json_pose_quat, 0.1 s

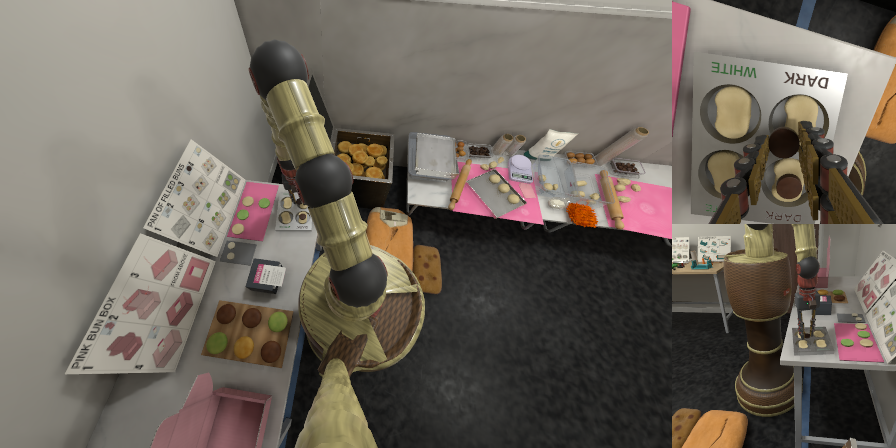R 469 -281 65, 0 1 -100, -74 -67 0, 30. Base. Camera 11 133 1032, 23 -37 -90, -85 -53 0
{"arm": {"position": [0.469, -0.281, 0.065], "rotation": [0.004, -0.915, 0.404, 0.005], "gripper": 0.030}, "base": [0.000, 0.000, 0.000]}

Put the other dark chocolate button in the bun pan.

{"arm": {"position": [0.463, -0.301, 0.054], "rotation": [-0.001, -0.908, 0.420, 0.004], "gripper": 0.024}}
